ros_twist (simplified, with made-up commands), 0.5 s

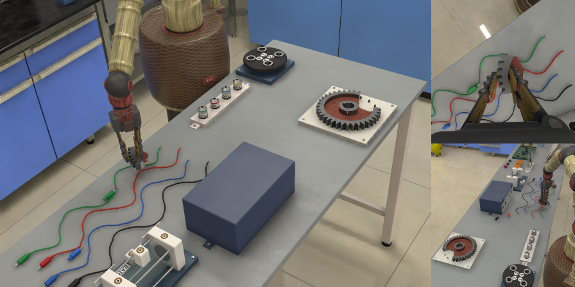R 537 -502 82, 1 -1 -100, 15 99 -1, 30. Base. Camera 2020 -985 1304, -69 37 -62, 53 85 -7

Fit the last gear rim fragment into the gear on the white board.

twist: {linear: {x: 0.059, y: 0.258, z: 0.029}, angular: {x: -0.01, y: 0.01, z: 0.84}}
gripper: {position: 0.025}
cmd_vel: {linear: {x: 0.000, y: 0.000}, angular: {z: 0.000}}
